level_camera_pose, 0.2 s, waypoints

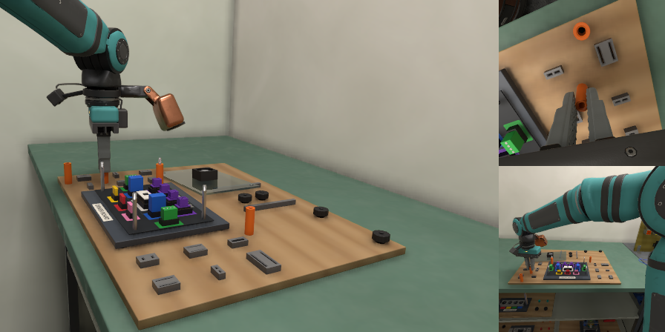R -282 206 806, 0 100 0, -40 0 92, 13. Camera 256, 1 23 97, 100 -5 0
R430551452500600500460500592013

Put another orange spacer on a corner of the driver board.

R431539447500600500460500592009
